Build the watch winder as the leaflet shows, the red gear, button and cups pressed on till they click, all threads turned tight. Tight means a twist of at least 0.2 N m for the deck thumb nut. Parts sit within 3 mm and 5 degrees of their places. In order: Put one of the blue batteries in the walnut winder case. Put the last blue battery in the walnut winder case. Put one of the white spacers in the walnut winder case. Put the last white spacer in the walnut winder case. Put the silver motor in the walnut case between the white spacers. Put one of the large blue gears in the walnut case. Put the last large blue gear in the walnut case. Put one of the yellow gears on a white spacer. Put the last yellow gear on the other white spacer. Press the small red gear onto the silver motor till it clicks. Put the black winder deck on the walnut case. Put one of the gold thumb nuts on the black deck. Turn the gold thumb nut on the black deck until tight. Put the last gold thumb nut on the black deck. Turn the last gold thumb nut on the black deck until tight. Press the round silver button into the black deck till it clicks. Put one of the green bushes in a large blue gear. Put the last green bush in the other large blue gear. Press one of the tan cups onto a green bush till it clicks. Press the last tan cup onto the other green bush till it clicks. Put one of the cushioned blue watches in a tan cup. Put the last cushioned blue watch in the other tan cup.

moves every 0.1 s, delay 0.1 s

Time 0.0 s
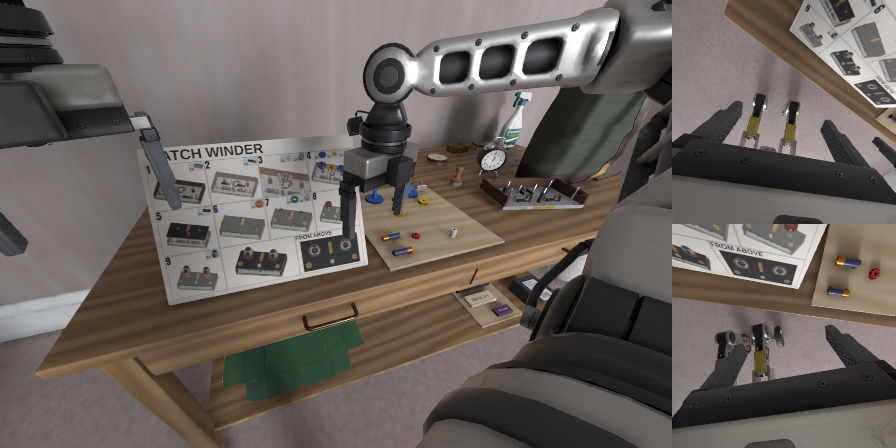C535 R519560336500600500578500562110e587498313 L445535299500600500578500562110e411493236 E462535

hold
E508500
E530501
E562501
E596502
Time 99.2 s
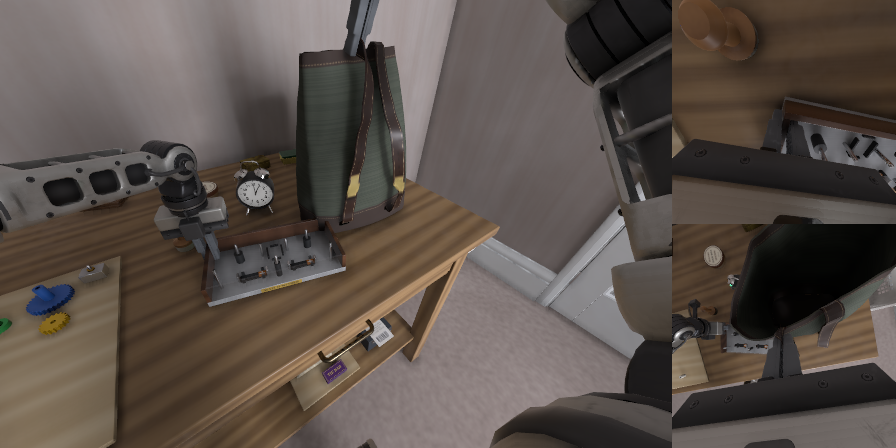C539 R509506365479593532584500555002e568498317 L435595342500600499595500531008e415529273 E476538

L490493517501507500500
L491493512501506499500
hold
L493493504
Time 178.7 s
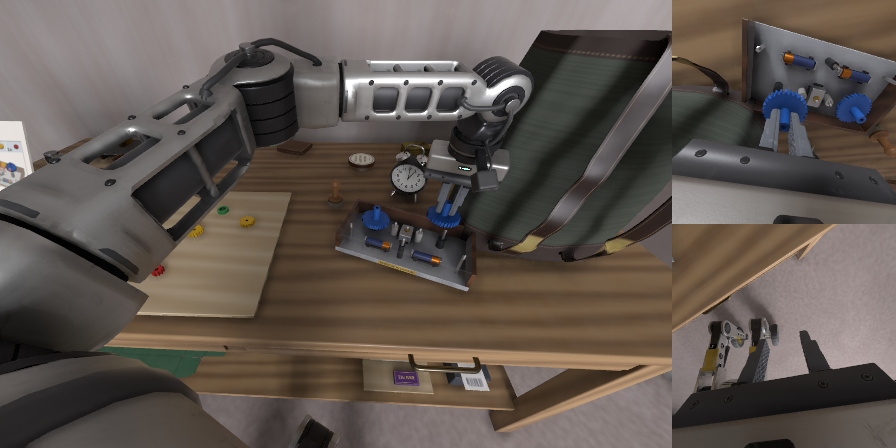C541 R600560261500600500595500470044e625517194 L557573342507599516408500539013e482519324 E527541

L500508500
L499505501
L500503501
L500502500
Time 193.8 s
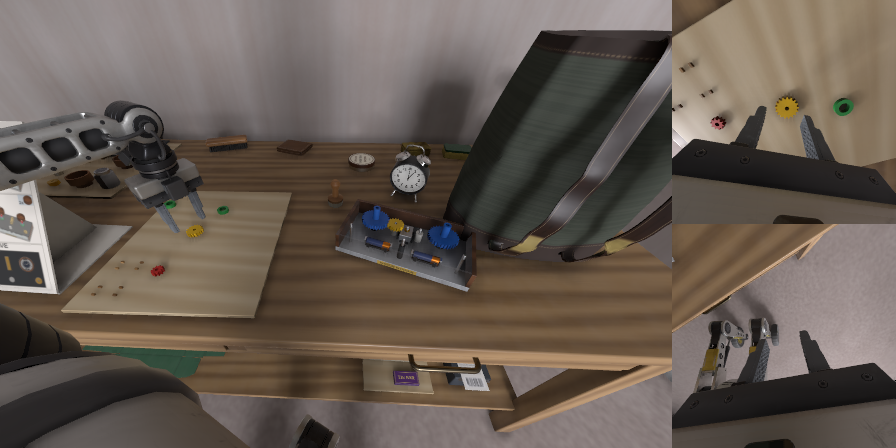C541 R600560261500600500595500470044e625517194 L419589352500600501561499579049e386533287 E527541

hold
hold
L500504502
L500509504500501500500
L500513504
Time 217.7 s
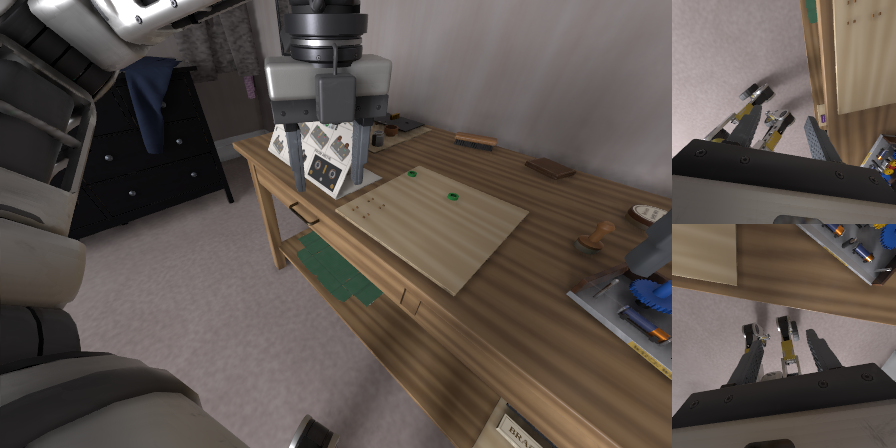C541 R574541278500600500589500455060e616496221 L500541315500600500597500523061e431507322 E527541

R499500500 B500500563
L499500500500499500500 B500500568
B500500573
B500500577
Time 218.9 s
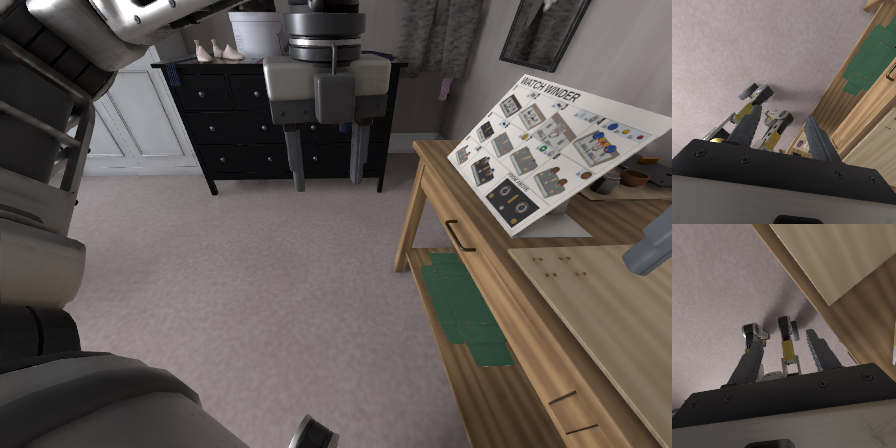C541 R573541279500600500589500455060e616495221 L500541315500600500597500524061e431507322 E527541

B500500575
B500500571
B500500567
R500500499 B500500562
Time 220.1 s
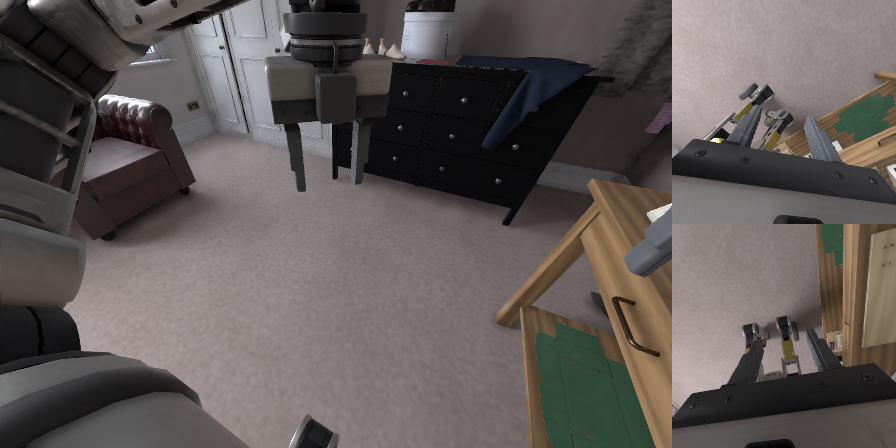C541 R573541278500600500589500455060e616496221 L500541315500600500597500524061e431507322 E527541

hold
hold
hold
hold
E488499
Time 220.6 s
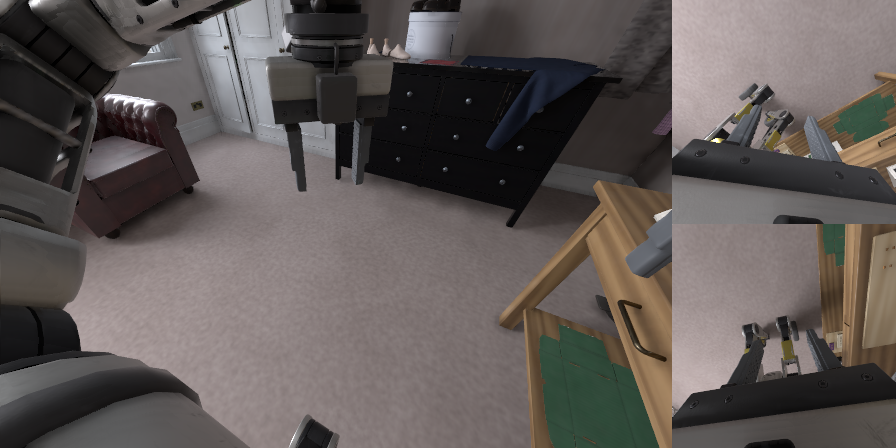C541 R574541278500600500589500455060e616496221 L500541315500600500597500523061e432507322 E527541

E461496
E430492
E409490
E409490
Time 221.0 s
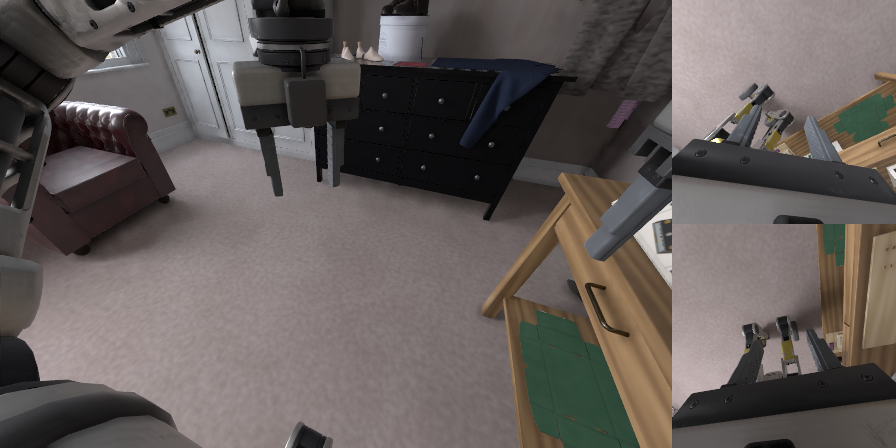C541 R567541287500600500594500466060e616496235 L489541314500600500594500535061e420507313 E520540

E432492
hold
hold
hold
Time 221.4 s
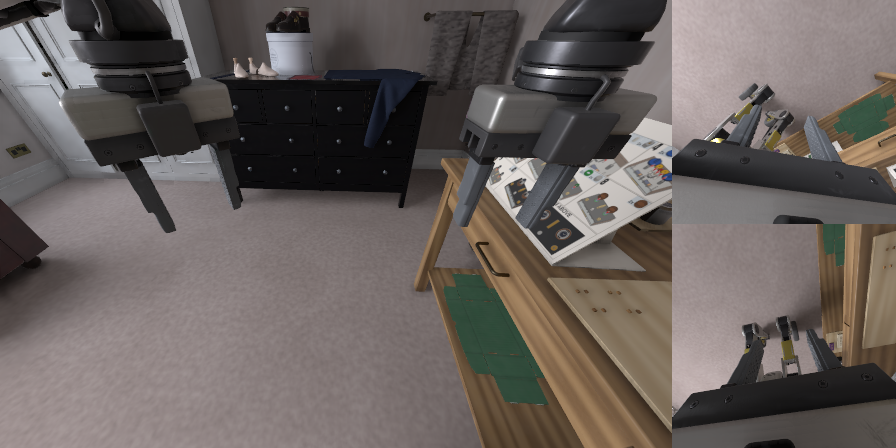C538 R545542304500600500600500498060e608497271 L463542305500600500578500563061e398508282 E501538

hold
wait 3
B501500500
B504500500
B509500500
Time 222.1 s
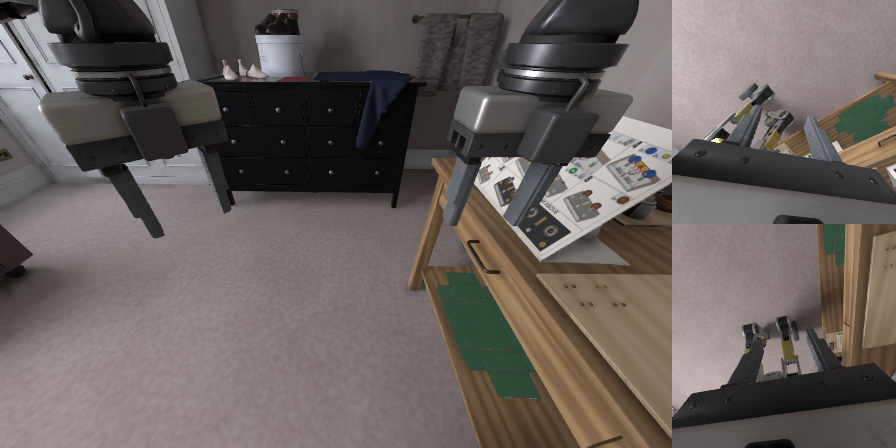C538 R544542305500600500600500500060e608497273 L461542305500600500576500565061e397508280 E500538

B514500500
B519500499
B523500499
B527500500
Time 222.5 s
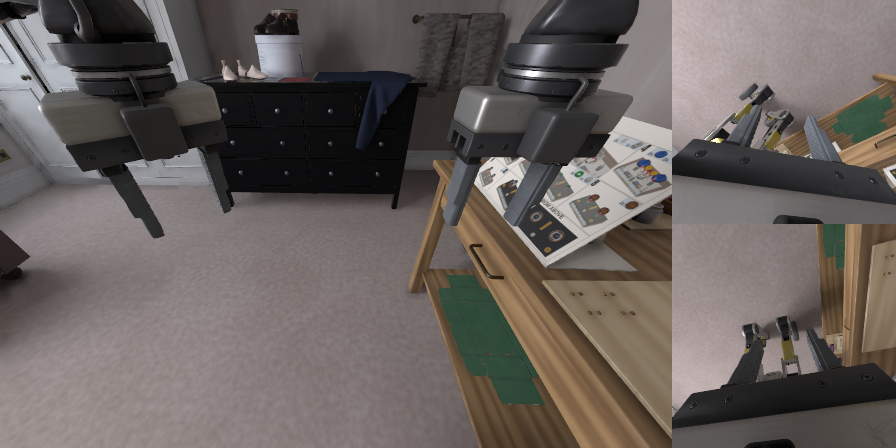C538 R544542305500600500600500500060e608497273 L461542305500600500576500565061e397508280 E500538

B531500500
B535500499
B539500499
B543500499
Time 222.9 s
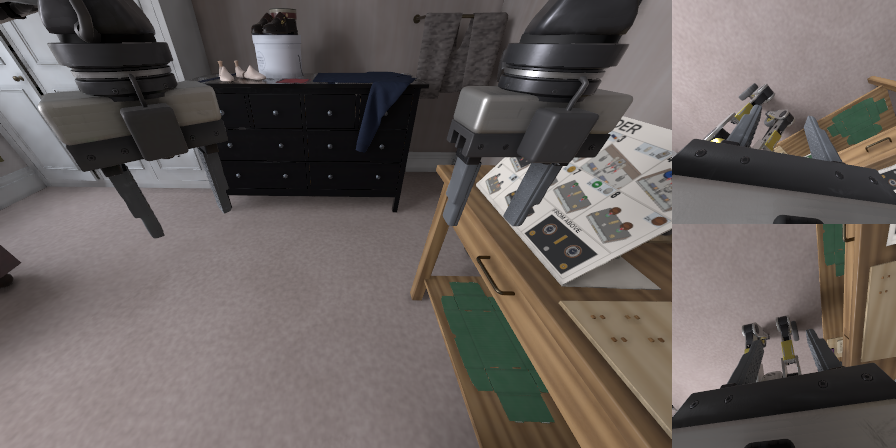C538 R544542305500600500600500500060e608497273 L461542305500600500576500565061e397508280 E500538

B547500499
B551500499
B554500499
B557500499
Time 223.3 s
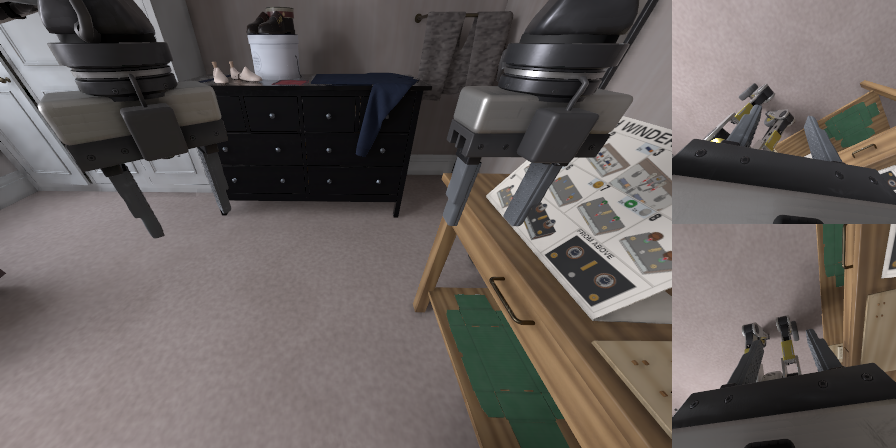C538 R544542305500600500600500500060e608497273 L461542305500600500576500565061e397508280 E500538

B559500499
B562500499
B565500499
B568500499
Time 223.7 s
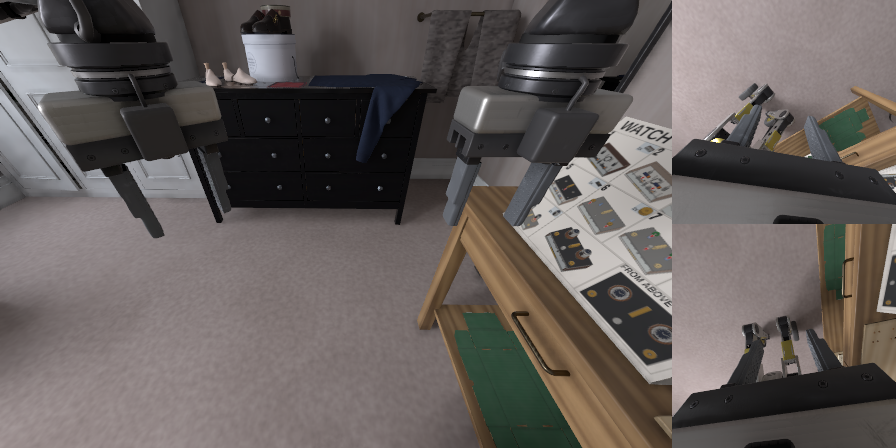C538 R544542305500600500600500500060e608497273 L461542305500600500576500565061e397508280 E500538

B569500499
B571500499
B572500499
B574500499
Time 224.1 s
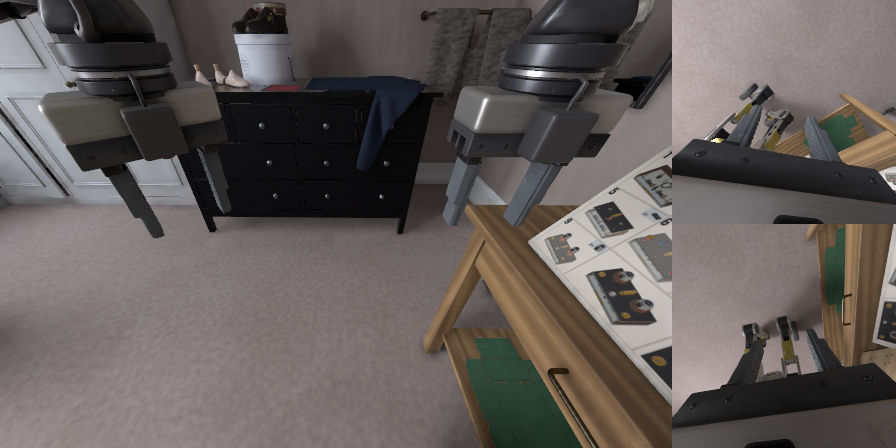C538 R544542305500600500600500500060e608497273 L461542305500600500576500565061e397508280 E500538

B575500498
B576500498
B576500499
B576500499
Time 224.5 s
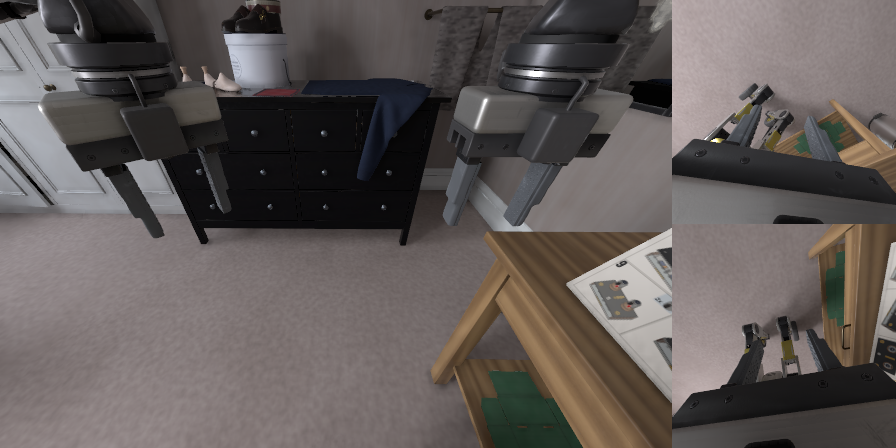C538 R544542305500600500600500500060e608497273 L461542305500600500576500565061e397508280 E500538

B576499499
B575499499
B575500499
B574500498
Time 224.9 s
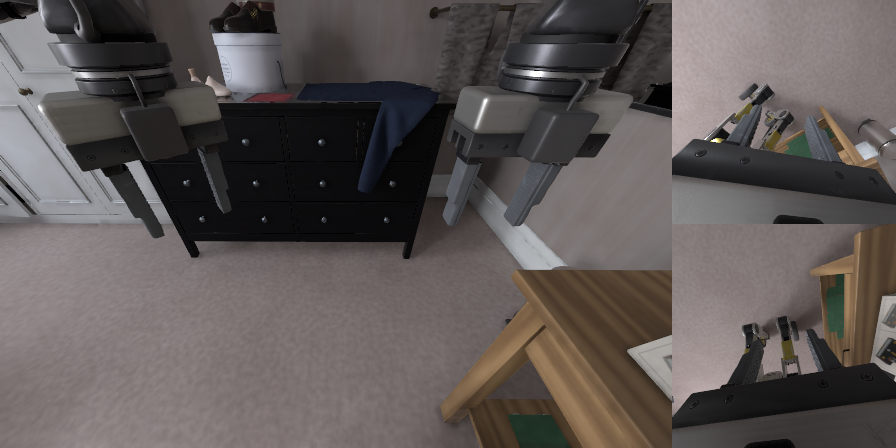C538 R544542305500600500600500500060e608497272 L461542305500600500576500565061e397508280 E500538

B573500498
B571500499
B570500499
B568500499
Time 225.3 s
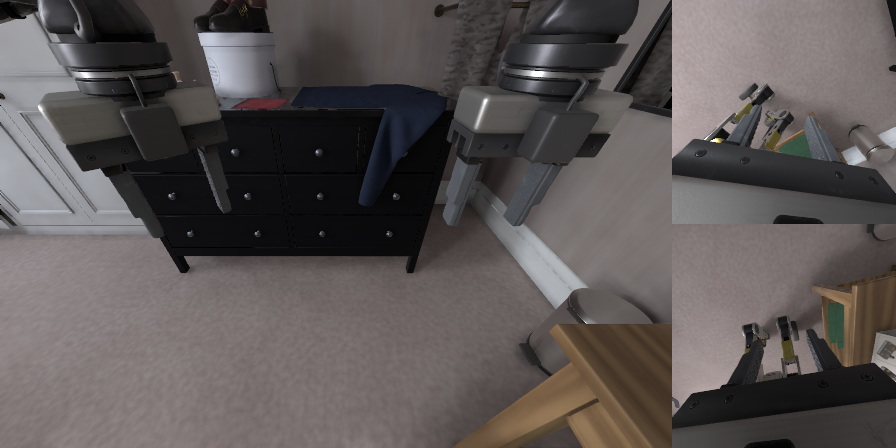C538 R544542305500600500600500500060e607497272 L461542305500600500576500565061e397508280 E500538

B565500499
B563500499
B560500499
B557500499
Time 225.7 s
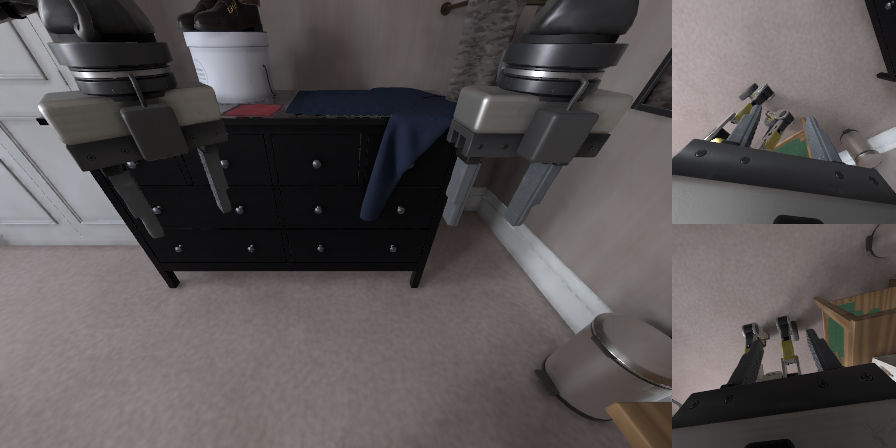C538 R544542305500600500600500500060e608497273 L461542305500600500576500565061e397508280 E500538

B554500499
B551500499
B548500499
B544500499
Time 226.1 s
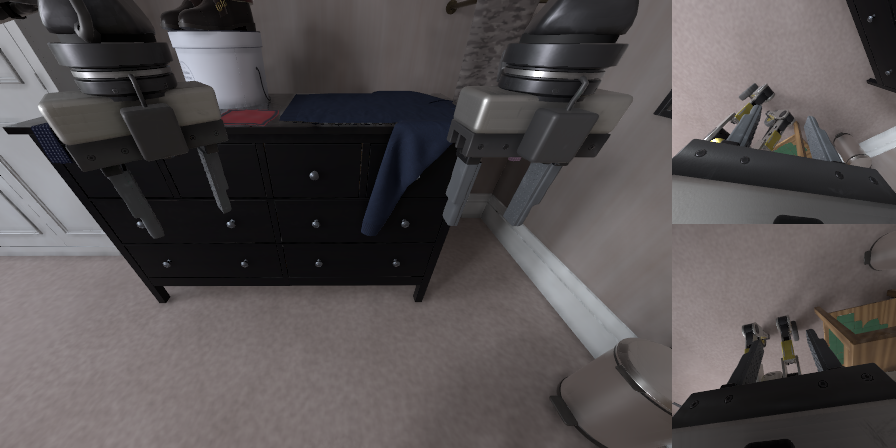C538 R544542305500600500600500500060e608497272 L461542305500600500576500565061e397508280 E500538

B540500499
B536500499
B532500500
B528500500
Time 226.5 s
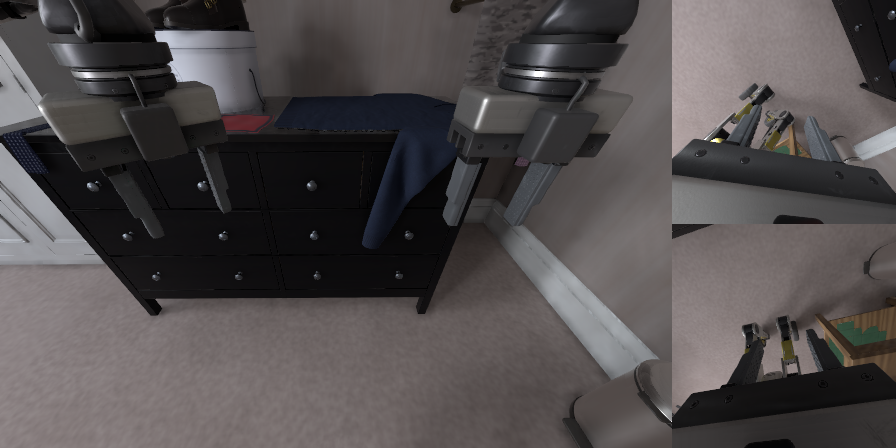C538 R544542305500600500600500500060e608497272 L461542305500600500576500565061e397508280 E500538

B523500500
B519500499
B515500499
B510500500
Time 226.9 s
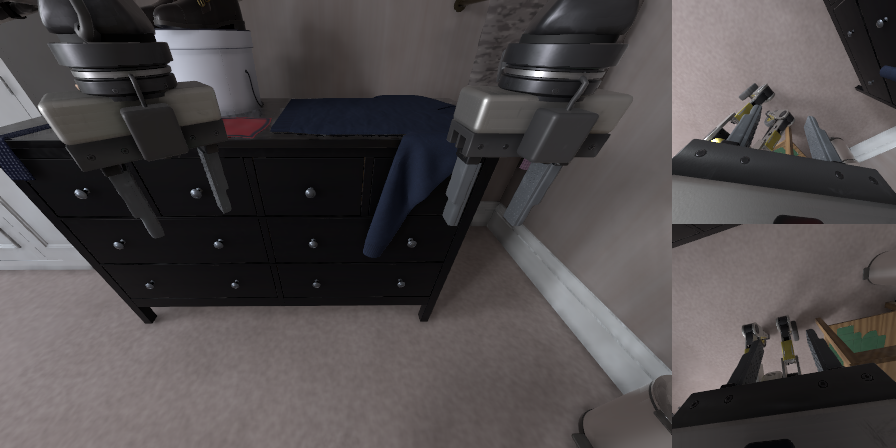C538 R544542305500600500600500500060e608497272 L461542305500600500576500565061e397508280 E500538

B505500500
B502500499
B503500495
B506500490
